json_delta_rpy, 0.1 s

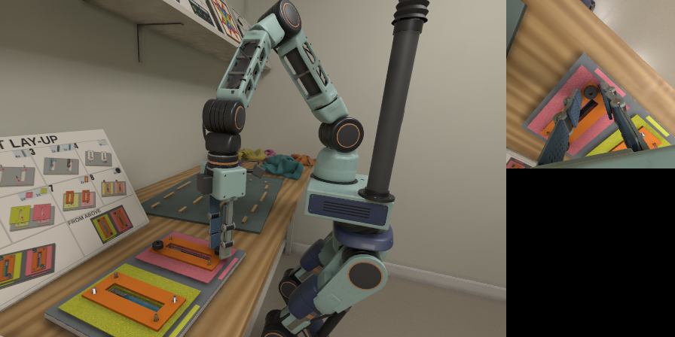R 257 379 54, 0 1 -100, -81 59 0, 36. Base. Camera 47 845 359, 29 -93 -24, -95 -31 6

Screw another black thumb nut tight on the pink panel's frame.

{"arm": {"rotation": {"roll": 0.0, "pitch": -0.1, "yaw": 2.3}}}
